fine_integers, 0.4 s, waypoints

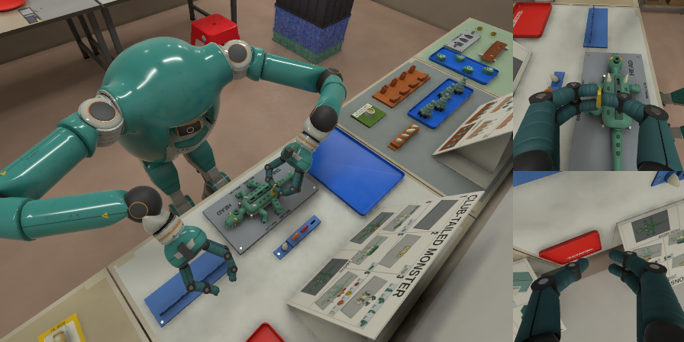R 611 -236 132, 74 19 -64, 3 95 31, 29, tips 0 -23 146, 12 23 146, -12 22 146. L 505 27 103, 3 -74 -67, -100 -1 -3, 1, tips 0 10 129, 12 -8 130, -12 -8 130. Base. Camera 795 -324 777, -44 42 -79, 67 74 3
61108,-23551,13166,1923,22864,3536,2858,0,-2315,14552,1152,2284,14623,-1152,2223,14640,50519,2691,10350,17410,-17401,8014,60,0,980,12854,1151,-792,12987,-1152,-788,13033,0,0,0

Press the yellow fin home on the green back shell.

61130,-23533,13155,1928,22866,3528,2870,0,-2325,14547,1151,2294,14617,-1151,2233,14635,46632,948,8667,17390,-17369,7965,0,0,-66,12146,1151,51,12540,-1152,125,12498,0,0,0
